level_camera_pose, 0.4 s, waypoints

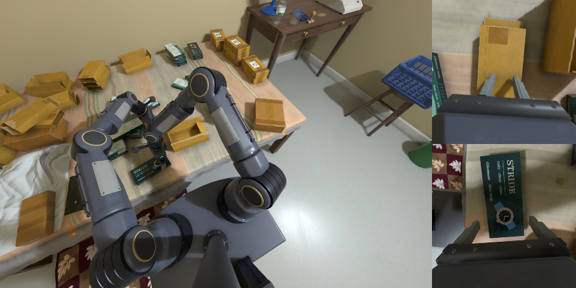R -305 715 295, -22 96 -16, -59 0 81, 110. L -354 712 544, 30 94 16, 46 0 -89, 38. Camera 767, 0 88 48, 100 0 0
R424679324478596484441500581110 L411678386530594516546500411038

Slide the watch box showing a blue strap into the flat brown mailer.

L410678388530594515546500411107
